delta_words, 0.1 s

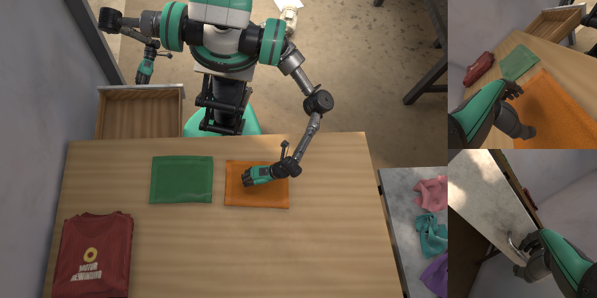R -428 1469 1023, -34 84 -41, 2 -43 -90, 35, tips 15 22 124, 21 71 125, 4 75 126, -13 72 122, -28 73 110. L 142 1283 428, -1 100 1, 100 1 -7, 77, tips 15 -1 124, 21 -93 125, 4 -93 125, -13 -94 122, -28 -95 107. Base. Camera 2176, 0 92 40, 100 0 0

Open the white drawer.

R right 9 up 34 away 6 tipnear 1 open 1t500500500i500500500m501502500r500500500l500500500 L left 6 down 2 near 9 tipaway 1 ccw 3t500500500i500500500m500500500r500500500l500501500
